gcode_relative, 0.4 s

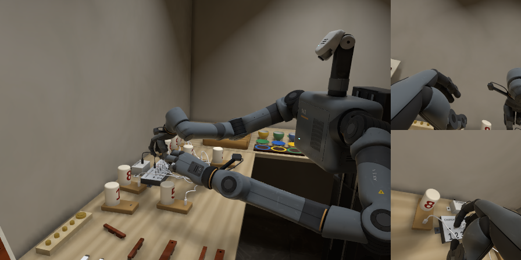R 682 -197 160, 2 0 -100, 50 -86 1, 11, tips 17 27 107, 26 66 109, 6 44 75, -13 40 67. L 612 109 258, 32 -88 -37, -83 -6 -56, 34, tips 17 -22 123, 26 -72 125, 6 -72 124, -13 -40 67. Base. Camera 658 991 607, -10 -96 -26, -99 10 3

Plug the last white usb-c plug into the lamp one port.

T1 G91 G1 X0.0 Y0.0 Z0.0 A0.0 B-0.1 C0.0 S11.4
T2 G91 G1 X0.0 Y-0.1 Z0.4 A-0.1 B-0.1 C0.4 S34.4
M100 (base) -76.1 -5.3 8.4
